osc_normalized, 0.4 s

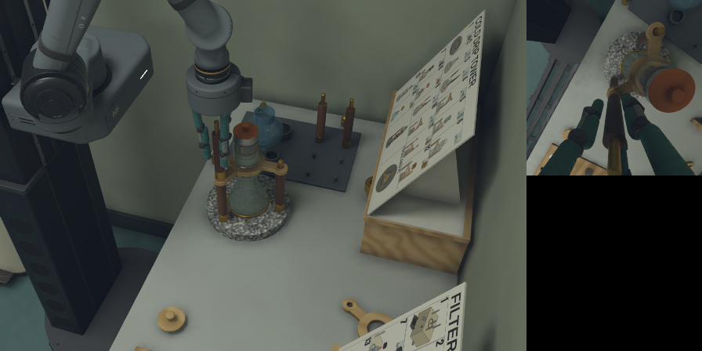R 368 -6 990, 0 0 -100, 24 97 0, 32. Camera 726 -842 1852, -21 67 -72, 95 30 0

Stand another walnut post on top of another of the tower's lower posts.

[-0.002, -0.001, 0.473, 0.000, 0.000, 0.000, 0.41]
